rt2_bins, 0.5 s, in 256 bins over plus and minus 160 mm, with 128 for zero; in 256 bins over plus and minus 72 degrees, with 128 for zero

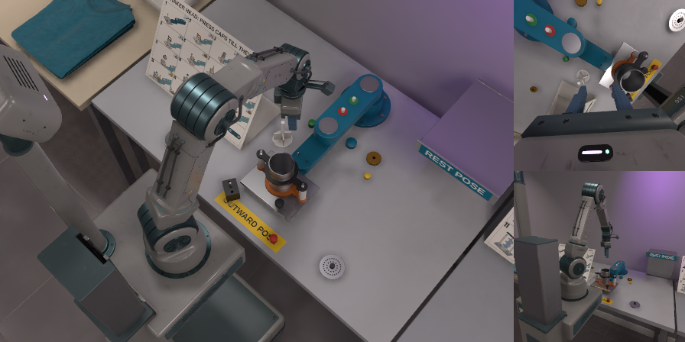R 491 -4 255, 3 -5 -100, -82 -57 1, 48. Base. Camera -160 -522 1555, 32 33 -89, 68 -73 -3

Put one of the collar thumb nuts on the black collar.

0 164 148 115 125 126 164 145 128 128 128
